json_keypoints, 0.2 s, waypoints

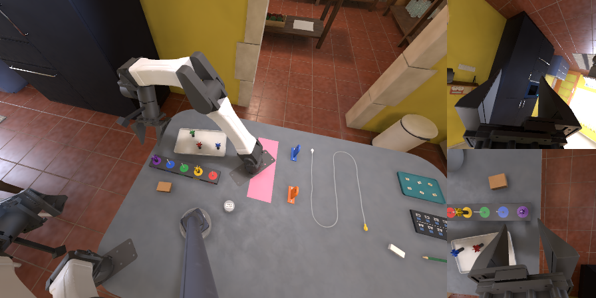R 324 -6 112, -36 29 -88, 64 77 -1, 60. L 283 325 111, 83 -26 -50, 21 97 -15, 75. Camera -105 -38 629, 42 -29 -86, -57 -82 0
{"right": {"points": [367.4, -41.2, 217.6, 298.0, -36.6, 112.0, 349.4, 24.6, 111.1]}, "left": {"points": [183.7, 356.1, 170.9, 293.2, 370.8, 104.3, 273.0, 279.1, 118.5]}}

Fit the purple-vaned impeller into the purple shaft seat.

{"right": {"points": [367.0, -41.6, 223.6, 297.5, -37.0, 118.0, 349.1, 24.2, 117.1]}, "left": {"points": [183.7, 356.1, 170.9, 293.2, 370.8, 104.3, 273.0, 279.0, 118.5]}}
